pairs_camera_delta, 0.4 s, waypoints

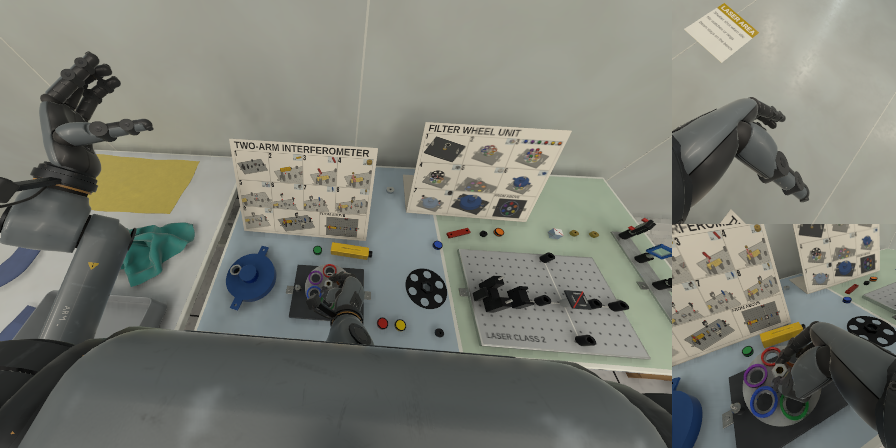R -14 160 589, -52 9 85, 71 -51 49, 7, tips 17 28 123, 25 59 125, 6 45 64, -14 43 57. L -342 -201 353, 76 -61 20, 63 78 0, 96, tips 17 13 122, 29 -106 123, 6 -107 125, -18 -107 121. Base. Head 4 58. Camera 674, 0 -53 -85

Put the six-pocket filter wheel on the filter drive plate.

R: position x=-2 y=+8 z=+15 rotation rx=-0.1 ry=+0.0 rz=-0.3 grip=-7 thumb thumb_x=+6 thumb_y=+25 thumb_z=-9 index index_x=-2 index_y=-25 index_z=-12 middle middle_x=+0 middle_y=+0 middle_z=+0 ring ring_x=+0 ring_y=+0 ring_z=+0 | L: position x=+0 y=+0 z=+0 | base forward=+0 left=+0 turn_left=+0.0
